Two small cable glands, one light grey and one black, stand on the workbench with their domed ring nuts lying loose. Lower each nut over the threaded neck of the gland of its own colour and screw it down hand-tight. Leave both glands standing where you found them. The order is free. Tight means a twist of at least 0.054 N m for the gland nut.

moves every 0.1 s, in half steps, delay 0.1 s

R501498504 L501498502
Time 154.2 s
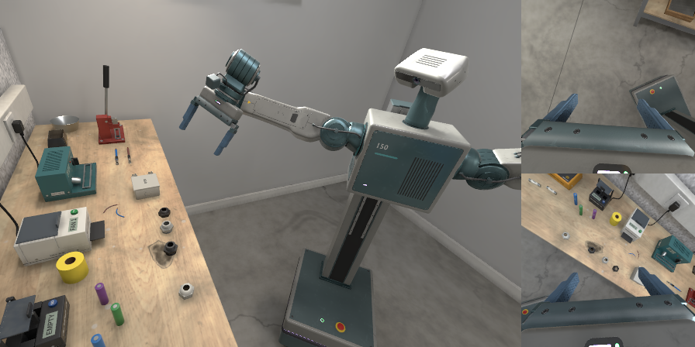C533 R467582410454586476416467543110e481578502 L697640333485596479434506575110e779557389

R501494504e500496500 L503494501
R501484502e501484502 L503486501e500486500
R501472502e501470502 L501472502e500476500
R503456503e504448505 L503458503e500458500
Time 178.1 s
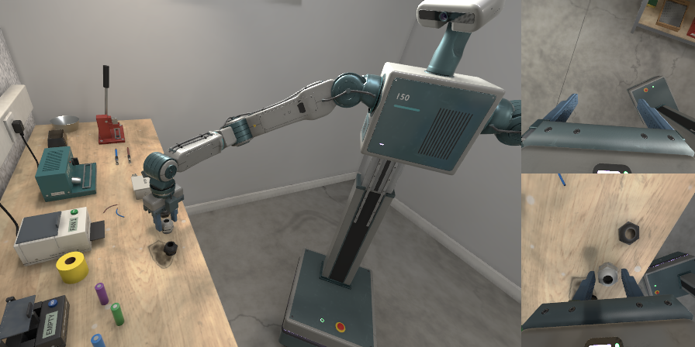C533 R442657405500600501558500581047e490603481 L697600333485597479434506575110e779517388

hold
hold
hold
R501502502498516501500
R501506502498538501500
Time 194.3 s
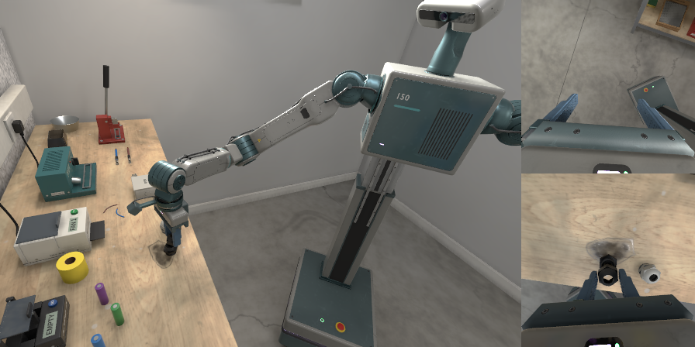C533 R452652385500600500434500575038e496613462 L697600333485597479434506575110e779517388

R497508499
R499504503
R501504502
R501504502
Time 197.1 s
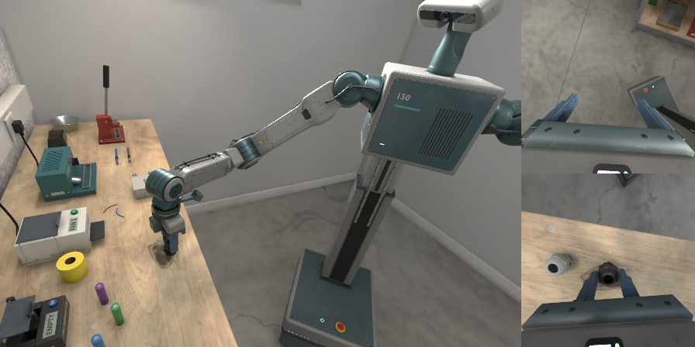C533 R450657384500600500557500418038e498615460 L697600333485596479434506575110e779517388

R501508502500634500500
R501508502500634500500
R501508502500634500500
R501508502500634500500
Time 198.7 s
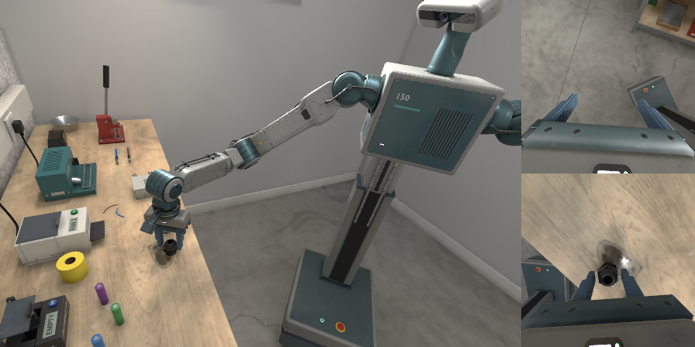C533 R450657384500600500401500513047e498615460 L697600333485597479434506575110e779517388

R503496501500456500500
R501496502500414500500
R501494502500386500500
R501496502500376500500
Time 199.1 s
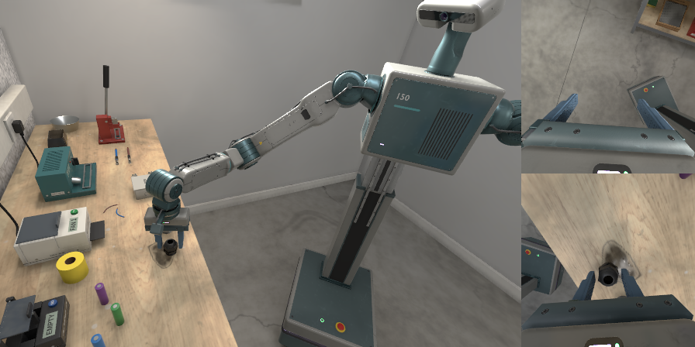C533 R450657384500600500402500479047e498615460 L697600333485597479434506575110e779517388

R501496502500374500500
R501496502500374500500
R501498502500374500500
R501498502500374500500
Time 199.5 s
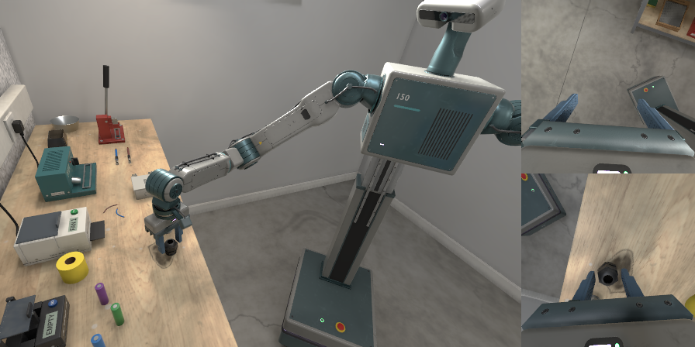C533 R450657384500600500446500416047e498615460 L697600333485597479434506575110e779517388

R501498502500374500500
R501498502500374500500
R501498502500374500500
R501498502500374500500
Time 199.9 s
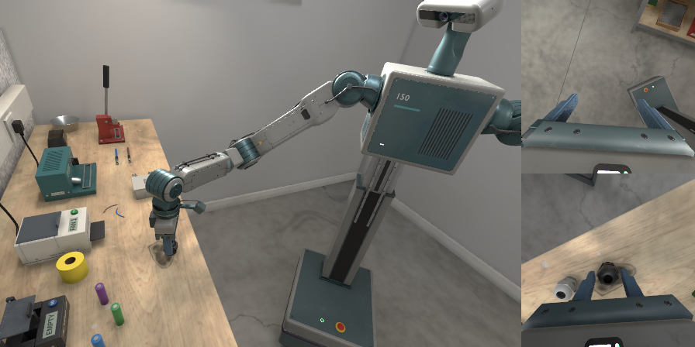C533 R450657384500600500522500402047e498615460 L697600333485597479434506575110e779517388

R501496502500374500500
R501496502500374500500
R501496502500374500500
R501498502500374500500
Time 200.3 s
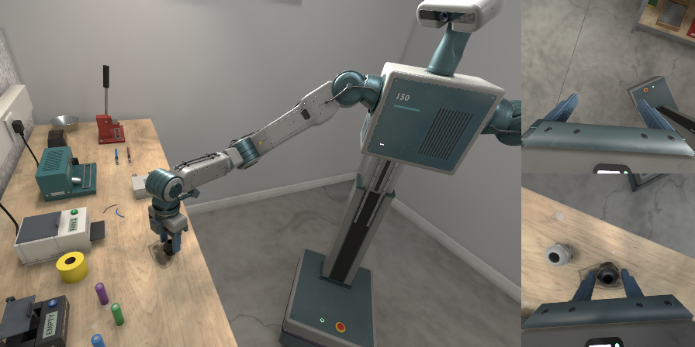C533 R450657384500600500585500447047e498615460 L697600333485597479434506575110e779517388

R501498502500374500500
R501498502500374500500
R503498501500374500500
R503498501500378500500
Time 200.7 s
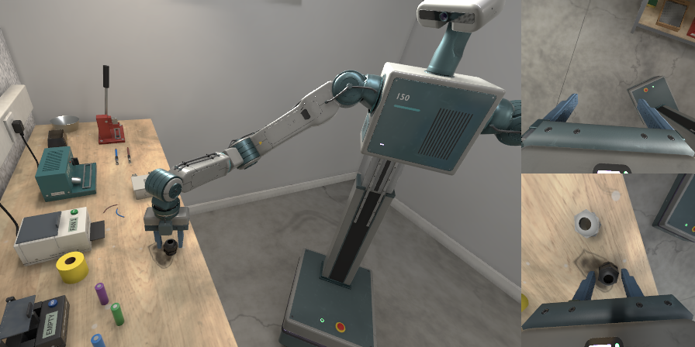C533 R450657384500600500597500524047e498615460 L697600333485597479434506575110e779517388

R501498502500390500500
R501496502498410501500
R501496502498444501500
hold
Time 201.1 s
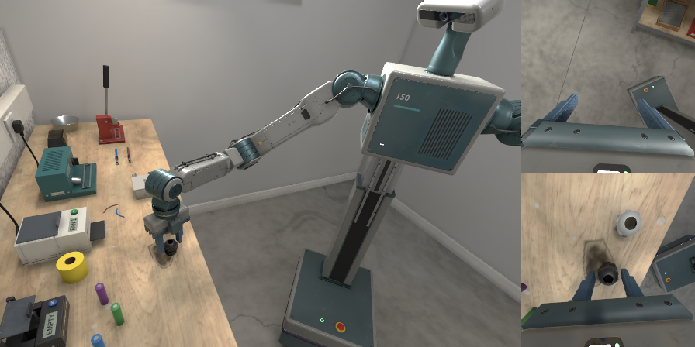C533 R450657384500600500563500578047e498615460 L697600333485597479434506575110e779517388

hold
R501498502500500500477
hold
hold
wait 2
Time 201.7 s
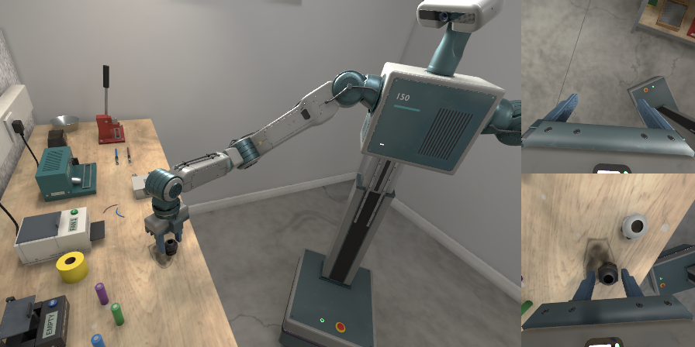C533 R450657384500600500558500581047e498615460 L697600333485597479434506575110e779517388

hold
hold
hold
R501502502500516500500
R501506502500536500500
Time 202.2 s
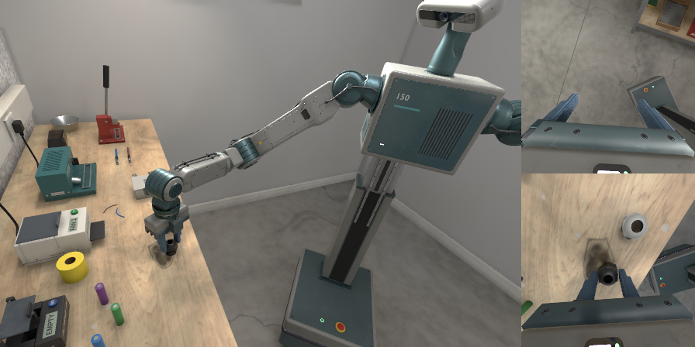C533 R450657384500600500559500581038e498615460 L697600333485597479434506575110e779517388

R501508504500574500500
R501508504500604500500
R501508502502624499500
R501508502502632499500
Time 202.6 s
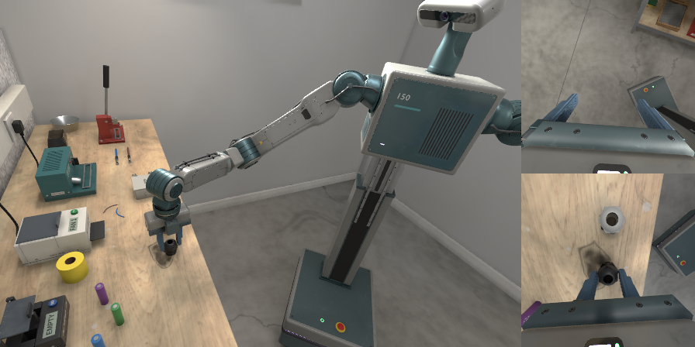C533 R450657384500600500594500535038e498615460 L697600333485596479434506575110e779517388

R501508502500634500500
R501508502500634500500
R501508502499634498500
R501508502499634498500
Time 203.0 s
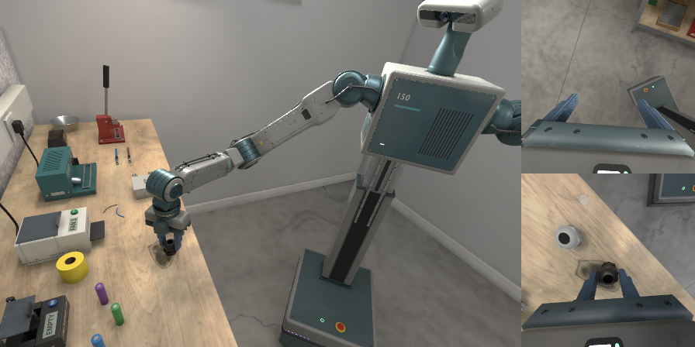C533 R450657384500600500593500464038e498615460 L697600333485596479434506575110e779517388

R501508502500634500500
R501508502500632500500
R503508501500632500500
R503508501499634498500
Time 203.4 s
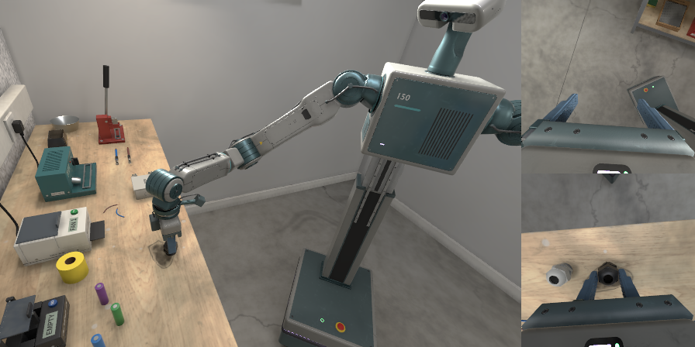C533 R450657384500600500536500407038e498615460 L697600333485596479434506575110e779517388

R503508501499634498500
R501508502499634498500
R501508502500634500500
R501508502500634500500
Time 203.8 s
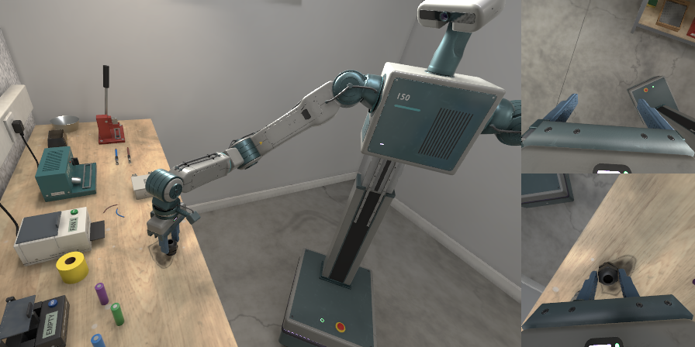C533 R450657384500600500455500410038e498615460 L697600333485596479434506575110e779517388

R501508502500634500500
R501508502500628500500
R501504502500604500500
R501502502500572500510
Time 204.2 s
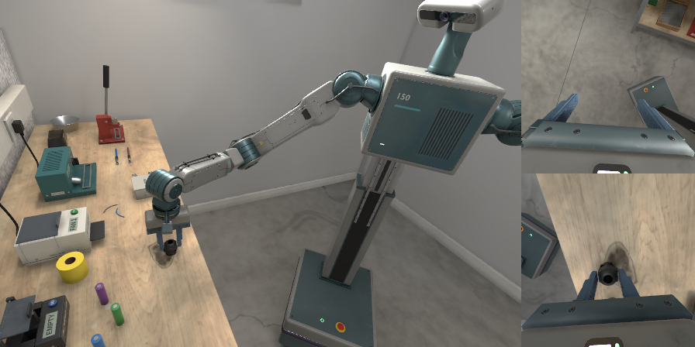C533 R450657384500600500404500471038e498615460 L697600333485596479434506575110e779517388

R501502502500540500509
hold
hold
R503496501498492501500
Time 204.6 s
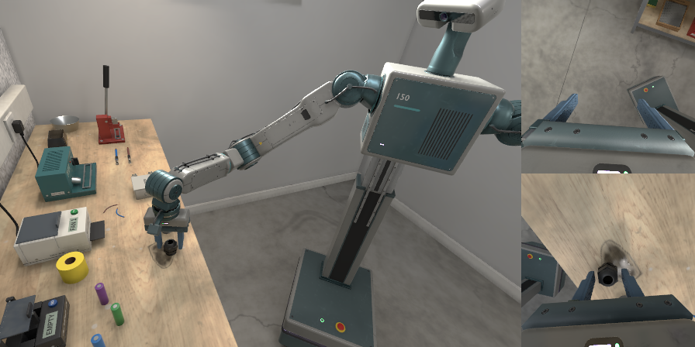C533 R450658384500600500400500495048e498615460 L697600333485597479434506575110e779517388

R503494501498454501500
R501494502500410500500
R501496502500380500500
R501496502500370500500
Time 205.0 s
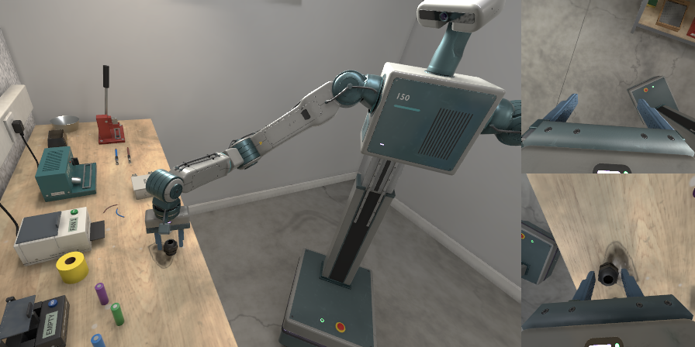C533 R450657384500600500408500461047e498615460 L697600333485596479434506575110e779517388

R501496502500368500500
R501496502500368500500
R501498502500368500500
R501498502500368500500
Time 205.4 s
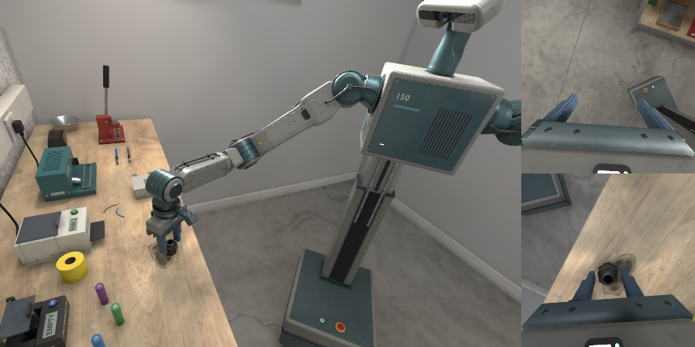C533 R450657384500600500477500403047e498615460 L697600333485597479434506575110e779517388

R501498502500368500500
R501498502500368500500
R501498502500368500500
R501498502500368500500
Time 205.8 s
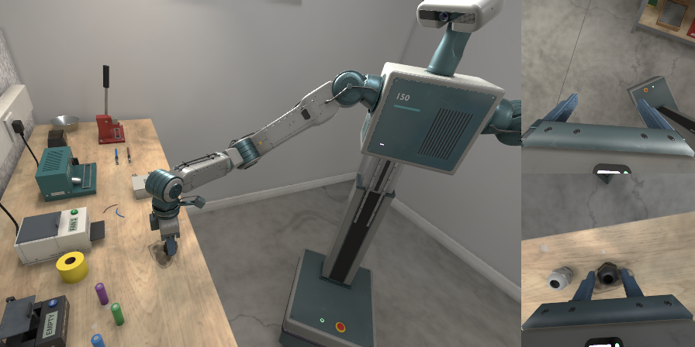C533 R450657384500600500548500412047e498615460 L697600333485597479434506575110e779517388

R503496501500368500500
R503496501500370500500
R501496502500386500500
R501498502500406500500
